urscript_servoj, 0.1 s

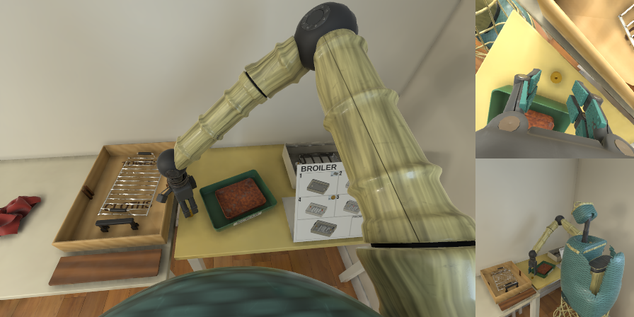R joints 111 1 51 111 100 49 -17, 541 156 84, -1 -1 -100, 90 44 -1, 59. Torso joints 778. Base. Head -4 47. Camera 130 -5 766, 68 -5 -73, -7 -100 0
servoj([1.9367, 0.0229, 0.8976, 1.9454, 1.7448, 0.8525, -0.3027])
rq_move(120)
set_torso([0.778])
set_base([0.000, 0.000, 0.0000])
set_head([-0.0683, 0.8206])

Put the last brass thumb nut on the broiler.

servoj([1.9123, 0.0098, 0.8805, 1.9353, 1.7124, 0.8318, -0.2988])
set_head([-0.0679, 0.8225])
